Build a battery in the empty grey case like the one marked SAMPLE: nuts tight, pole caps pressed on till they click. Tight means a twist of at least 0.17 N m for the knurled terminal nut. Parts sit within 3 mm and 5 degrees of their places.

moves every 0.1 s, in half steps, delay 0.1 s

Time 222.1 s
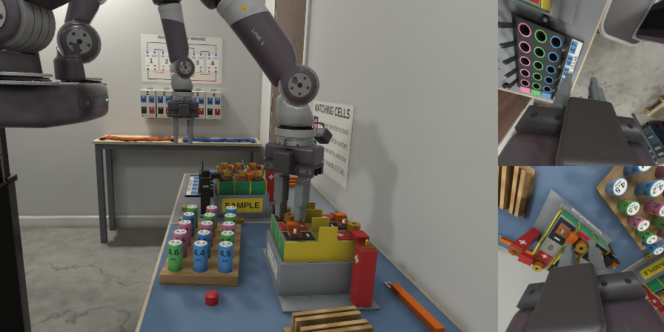C512 R523556404500600500408500540029e472451408 L450545536500600500403500474034e429422526

R497498501500388500500
R497498501500388500500
R498498499500388500500
R498498499500388500500
R498498499500390500500
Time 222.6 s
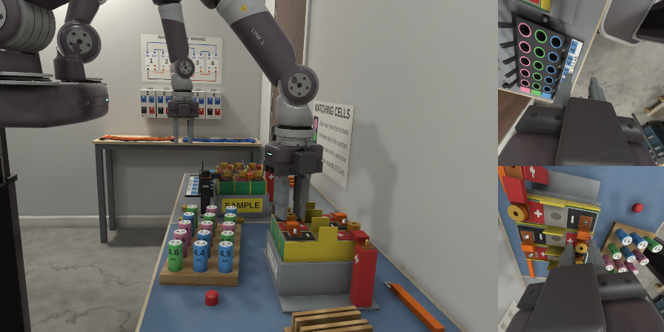C512 R523556404500600500420500440029e472451408 L450545536500600500403500474034e429422526

R498498499500388500500
R498496499500388500500
R497498501500388500500
R497498501500386500500
R498498499500388500500
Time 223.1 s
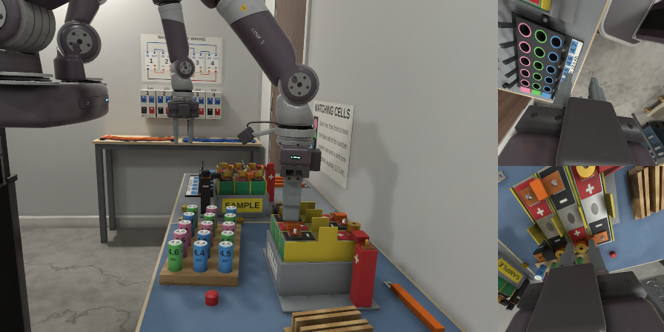C512 R522556404500600500513500401029e472451408 L450545536500600500403500474034e429422526

R498498499500388500500
R498498499500390500500
R498498499500388500500
R498498499500388500500
R497498501500386500500
